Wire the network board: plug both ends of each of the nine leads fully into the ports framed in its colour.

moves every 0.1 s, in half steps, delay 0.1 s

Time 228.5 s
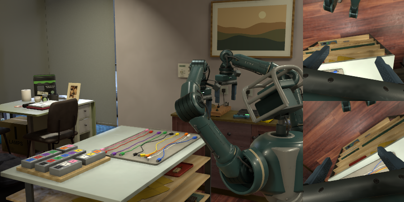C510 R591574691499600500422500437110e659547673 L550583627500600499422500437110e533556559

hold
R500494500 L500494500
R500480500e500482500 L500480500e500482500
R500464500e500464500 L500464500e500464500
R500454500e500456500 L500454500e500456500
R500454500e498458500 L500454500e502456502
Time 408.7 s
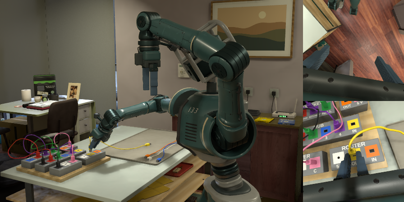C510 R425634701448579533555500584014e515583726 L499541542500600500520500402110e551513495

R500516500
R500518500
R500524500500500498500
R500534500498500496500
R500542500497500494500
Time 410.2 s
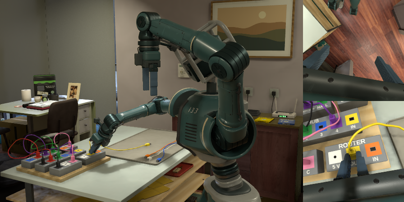C510 R425639701449579534555500584014e514585725 L499541542500600500520500402110e551513495

hold
R500496500500500502510
hold
hold
hold
R500496500502500500500
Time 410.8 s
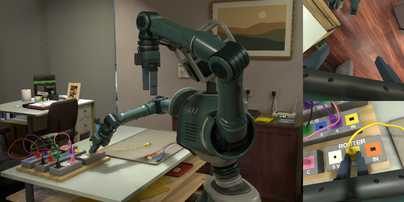C510 R425639702448579533555500584014e515585725 L499541542500600500520500402110e551513495

hold
R502498498
hold
R504490498
R508464497498498498500
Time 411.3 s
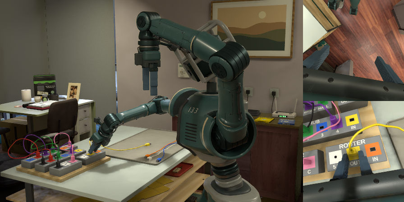C510 R425638701448579534555500584024e514585725 L499541542500600500520500402110e551513495

R516438500495492491500
R524424504492482483500
R531418511488476479500
R536420520488474477500
R543428530490474475500
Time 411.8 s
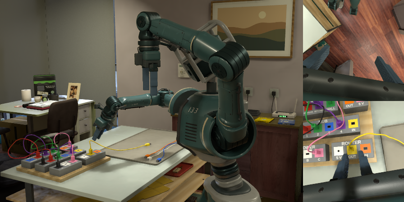C510 R431620703455587521542500591024e520576728 L499541542500600500520500402110e551513495

R548438541492474475500
R551448551492474475500
R555460558492474475500
R556472564495474473500
R558482568497474474500
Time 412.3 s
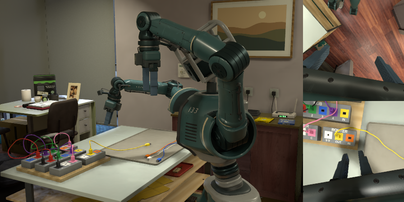C510 R445605716473596505519500598024e531566730 L499541542500600500520500402110e551513495

R557492570499474474500e520492502
R557500572501474474500e514496501
R555508572501474474500e510490499
R555514572503476474500e506490499
R553518572505476474500
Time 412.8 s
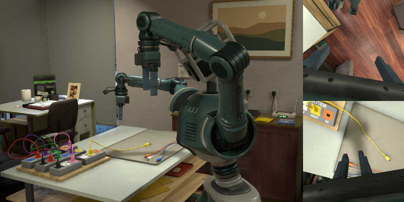C510 R461604735496600500495500600024e537562730 L499541542500600500520500402110e551513495

R553526572505474474500
R553532570505474474500
R550536567507474475500
R548542565508474475500
R544548563510474475500
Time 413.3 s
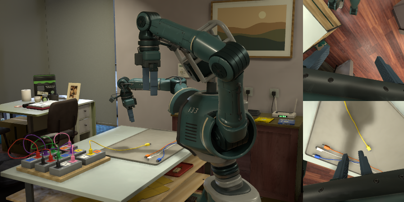C510 R476613753520598506471500596024e537560730 L499541542500600500520500402110e551513495

R543556558510474477500
R539564552512474477500
R532564541512476479500
R523560528510480483500
R514552519509484487500
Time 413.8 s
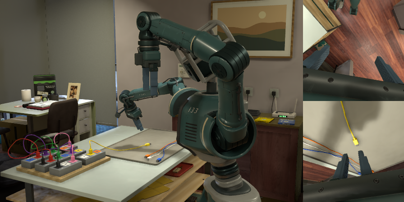C510 R486629767537590522449500586024e535561729 L499541542500600500520500402110e551513495

R509542511507488491500
R504526504505492494500
R502510500
R500502498
R500500500500500500500
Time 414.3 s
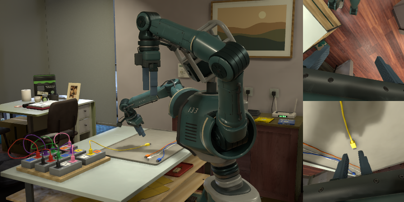C510 R488637769541587529443500582024e532563730 L499541542500600500520500402110e551513495

hold
R504504502504500496500
R511514509509498489500
R517524514514498481500
R519528514516498477500
R517532514518498476500
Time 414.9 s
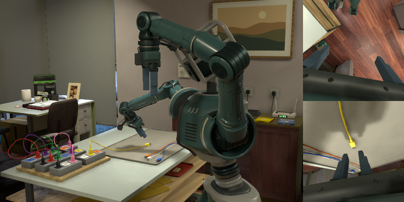C510 R490640771547581534442500581024e530566730 L499541541500600500520500402110e551513495

R515534512518498476500
R511534509516498477500
R509530507514498483500
R506522505509498489500
R504516502
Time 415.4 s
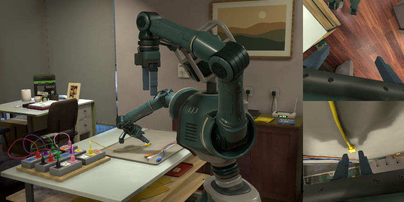C510 R494648774562564546440500580024e523577729 L499541542500600500520500402110e551513495

R502512502
hold
R500502500
hold
hold
R500500500500500500476
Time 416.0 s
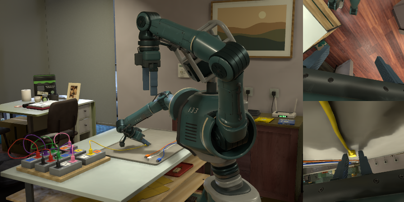C510 R495651774563562547440500580024e522579728 L499541542500600500520500402110e551513495

hold
hold
hold
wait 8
Re500502498
Re506510501 Le500500498
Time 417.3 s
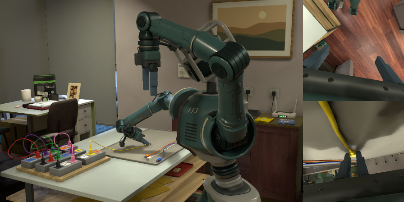C510 R495651774563562547440500580014e522579728 L499541542500600500520500402110e551513495

hold
hold
Re508510501
hold
Re508514501
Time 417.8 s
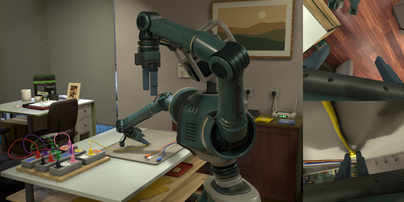C510 R494651774563562547440500580014e523581728 L499541542500600500519500402110e551513495

R496494496500502502500
R491470487495506506500
R478444474491510511500e468402495
R467432463488518519500e465390487
R460430458486522523500e483418486
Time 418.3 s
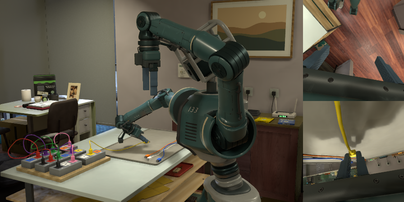C510 R493645771562566543443500582014e521572728 L499541542500600500520500402110e551513495

R458432462486524525500e501454494
R453436463486524525500
R447440465487524527500
R443442464489522527500
R439446464489522527500
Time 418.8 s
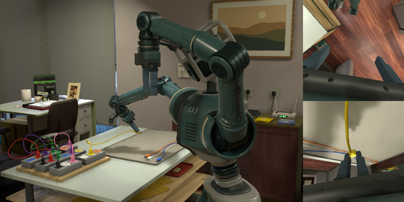C510 R480627761551583521463499593014e519559726 L499541542500600500520500402110e551513495

R437452464489522527500
R435456464491522527500
R431458463493524527500
R429462461495524530500
R427466461497522530500
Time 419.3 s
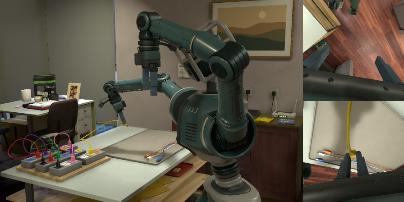C510 R462613751530595505483500599014e516555724 L499541542500600500520500402110e551513495

R425468461497522530500
R425472461499522530500
R423478460499522530500
R423482460501522530500
R424488458503522528500
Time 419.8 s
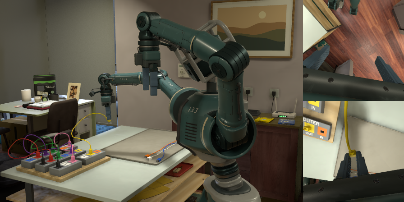C510 R441605741503600500505500600014e512550721 L499541542500600500520500402110e551513495

R422494456503522528500
R422504456505522531500
R426514455505522531500
R430524455507522529500
R436538458509524529500
